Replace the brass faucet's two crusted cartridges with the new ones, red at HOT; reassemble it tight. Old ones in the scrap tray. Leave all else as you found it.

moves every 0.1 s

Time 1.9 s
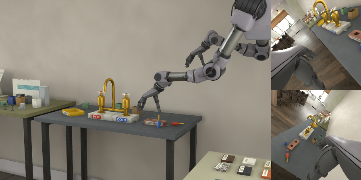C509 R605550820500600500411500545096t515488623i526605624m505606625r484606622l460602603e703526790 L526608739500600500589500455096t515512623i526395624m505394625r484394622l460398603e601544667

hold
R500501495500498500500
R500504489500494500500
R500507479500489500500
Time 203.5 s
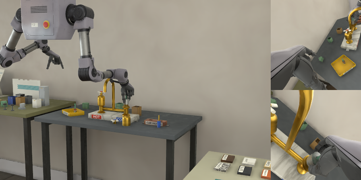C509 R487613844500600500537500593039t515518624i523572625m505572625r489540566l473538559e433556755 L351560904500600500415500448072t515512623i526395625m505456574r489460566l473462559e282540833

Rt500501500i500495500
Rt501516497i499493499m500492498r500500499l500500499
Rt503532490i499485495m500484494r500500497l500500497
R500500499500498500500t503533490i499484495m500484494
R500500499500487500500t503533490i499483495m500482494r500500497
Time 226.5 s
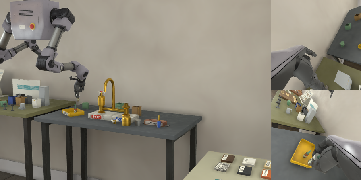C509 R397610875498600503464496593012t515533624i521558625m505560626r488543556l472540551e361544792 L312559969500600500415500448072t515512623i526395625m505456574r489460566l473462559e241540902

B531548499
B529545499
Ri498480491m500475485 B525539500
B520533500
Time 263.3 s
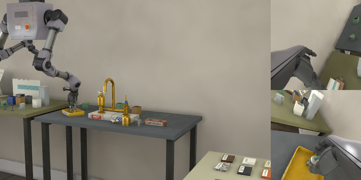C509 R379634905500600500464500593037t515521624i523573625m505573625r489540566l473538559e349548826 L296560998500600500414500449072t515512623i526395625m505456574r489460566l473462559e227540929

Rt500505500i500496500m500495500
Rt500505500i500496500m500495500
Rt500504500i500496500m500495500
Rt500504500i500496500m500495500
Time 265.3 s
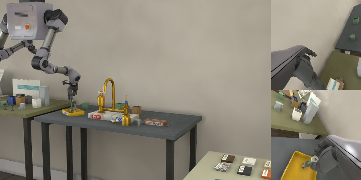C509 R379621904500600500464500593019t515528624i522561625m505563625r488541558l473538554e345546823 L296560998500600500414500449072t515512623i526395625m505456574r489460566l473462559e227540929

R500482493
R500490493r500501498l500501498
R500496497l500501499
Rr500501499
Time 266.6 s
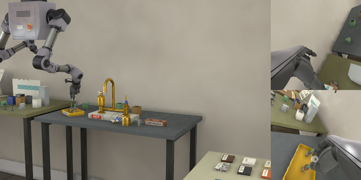C509 R388617888500600500464500593019t515528624i522561625m505563625r488542556l472540552e352544807 L305560985500600500414500449072t515512623i526395625m505456574r489460566l473462559e235540915

B471451500
B468448500
B466444500
B465442500
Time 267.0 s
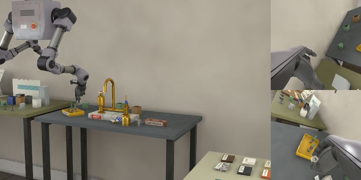C509 R402617866500600500464500593019t515528624i522561625m505563625r488542556l472540552e366544784 L319560962500600500414500449072t515512623i526395625m505456574r489460566l473462559e249540893

B464440500
B464441500
B465442500
B467445500
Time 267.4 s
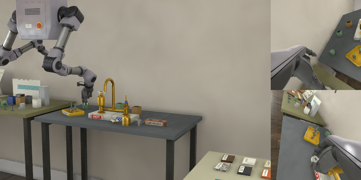C509 R418617840500600500464500593019t515528624i522561625m505563625r488542556l472540552e383544758 L335559937500600500414500449072t515512623i526395625m505456574r489460566l473462559e265540867

B469449500
B471452500
B474458500
B478464500
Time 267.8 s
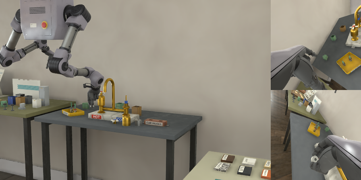C509 R431617819500600500464500593019t515528624i522561625m505563625r488542556l472540552e395544738 L348560916500600500414500449072t515512623i526395625m505456574r489460566l473462559e278540846

B483472500
B488479500
B492486500
hold
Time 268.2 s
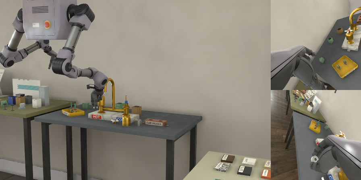C509 R437617810500600500464500593019t515528624i522561625m505563625r488542556l472540552e402544728 L354560906500600500414500449072t515512623i526395625m505456574r489460566l473462559e284540836

hold
hold
hold
hold
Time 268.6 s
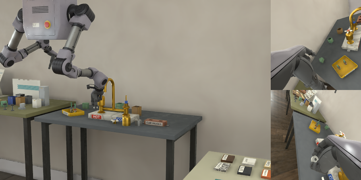C509 R437617810500600500464500593019t515528624i522561625m505563625r488542556l472540552e402544728 L354559906500600500414500449072t515512623i526395625m505456574r489460566l473462559e284540836

hold
R507497500
R516492500
R529485500
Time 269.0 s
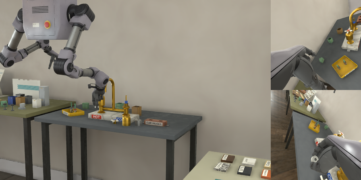C509 R439617810500600500464500593019t515528624i522561625m505563625r488542556l472540552e406545726 L354559906500600500414500449072t515512623i526395625m505456574r489460566l473462559e284540836

R539480501
R546477505
R546476509
R546474516
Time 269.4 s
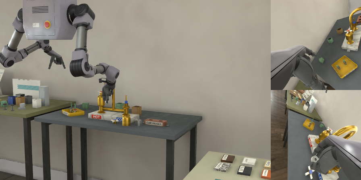C509 R458606812500600500464500593019t515528624i522561625m505563625r488542556l472540552e431546721 L354560906500600500414500449072t515512623i526395625m505456574r489460566l473462559e284540836

R543475521
R538477529
R533479535
R530478540
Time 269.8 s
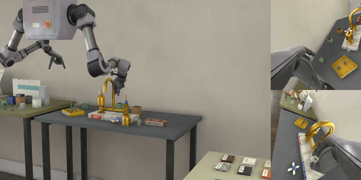C509 R474597822500600500464500593019t515528624i522561625m505563625r488542556l472540552e452547729 L354560906500600500414500449072t515512623i526395625m505456574r489460566l473462559e284540836

R527480542
R525486541
R521493537
R513504522500499500500t501508499i500495499m500494498
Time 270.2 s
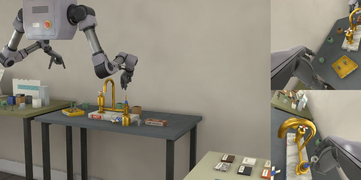C509 R486590841500600500464500593019t515528624i522561625m505563625r488542556l472540552e459551750 L354559906500600500414500449072t515512623i526395625m505456574r489460566l473462559e284540836

R505512508t501509498i500495498m500493497l500501499
R500510500500500499500t501511498i500495498
Rt501508498i500497499m500495498
R500501500
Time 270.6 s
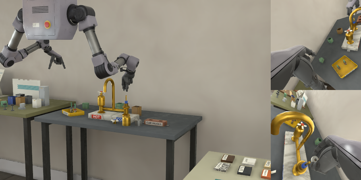C509 R488593843500600500464500593018t515528625i522560625m505562625r488542556l472540551e458551753 L354559906500600500414500449072t515512623i526395625m505456574r489460566l473462559e284540836

hold
hold
R499504500
R499509500
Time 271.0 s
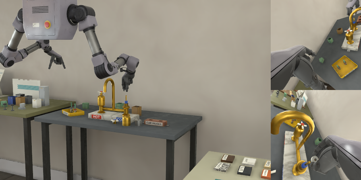C509 R488594843500600500464500593019t516528624i522560625m505562625r488542556l472540551e457552753 L354560906500600500414500449072t515512623i526395625m505456574r489460566l473462559e284540836

R498513501
R499514501
R499512501
R500510500
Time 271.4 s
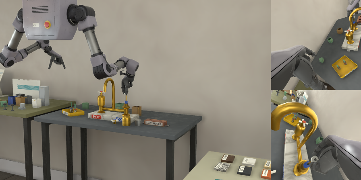C509 R487600844500600500464500593019t516528624i522560625m505562625r488542556l472540551e455552754 L354560906500600500414500449072t515512623i526395625m505456574r489460566l473462559e284540836

R500508500
R500507500
R500504500
hold
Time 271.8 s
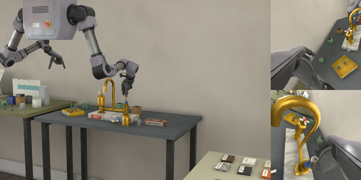C509 R487603844500600500464500593019t516528624i522560625m505562625r488542556l472540551e454553755 L354560906500600500414500449072t515512623i526395625m505456574r489460566l473462559e284540836

hold
hold
R500506500
R500512500
R500516500
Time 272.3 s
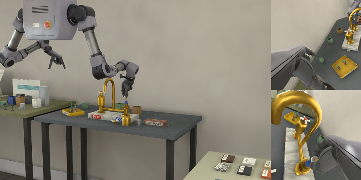C509 R487605844500600500464500593019t516528624i522560625m505562625r488542556l472540551e454553756 L354560906500600500414500449072t515512623i526395625m505456574r489460566l473462559e284540836

R500516500
R500514500
R500510500
R500505500
